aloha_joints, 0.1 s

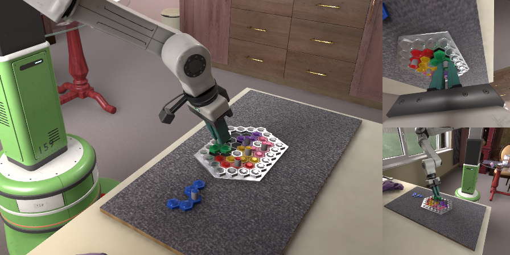R joints 70 80 -133 118 62 -35 -9, 728 -58 57, 16 38 -91, -92 39 0, 13. Torso joints 580. Base. Camera 1069 -722 524, -46 72 -52, 84 54 0
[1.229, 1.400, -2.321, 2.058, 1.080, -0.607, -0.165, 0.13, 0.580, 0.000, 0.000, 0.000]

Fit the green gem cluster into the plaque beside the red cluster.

[1.227, 1.388, -2.326, 2.046, 1.073, -0.604, -0.168, 0.00, 0.580, 0.000, 0.000, 0.000]
